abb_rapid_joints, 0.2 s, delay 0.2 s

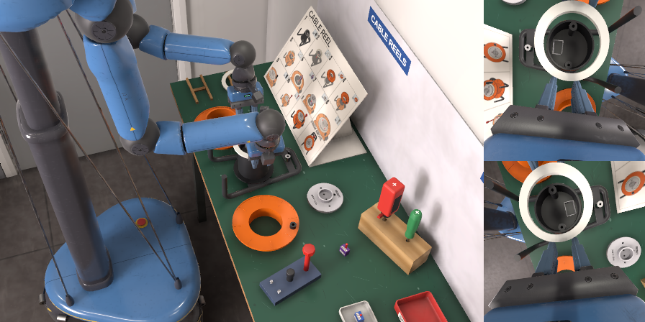R joints 12 -2 99 16 -99 85, 423 -222 133, 2 28 -96, 100 -7 0, 30. L joints -33 11 84 14 -86 119, 432 -76 132, -2 -28 -96, -100 7 0, 30. Torso joints 845. Base. Camera 20 -1293 1496, 20 61 -77, 95 -31 0
T_ROB_R: MoveAbsJ [11.6,-1.6,98.7,16.5,-99.0,84.9], vmax, fine, tool0;
T_ROB_R: g_MoveTo 29.8;
T_ROB_L: MoveAbsJ [-32.7,10.5,83.7,14.4,-86.1,118.7], vmax, fine, tool0;
T_ROB_L: g_MoveTo 30.0;
Set_torso [845.0];
Set_base [0.0,0.0,0.0];

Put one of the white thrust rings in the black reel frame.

T_ROB_R: MoveAbsJ [11.8,-1.5,95.9,16.9,-96.7,84.1], vmax, fine, tool0;
T_ROB_L: MoveAbsJ [-32.9,11.2,80.4,14.9,-83.4,118.3], vmax, fine, tool0;
T_ROB_L: g_MoveTo 29.9;
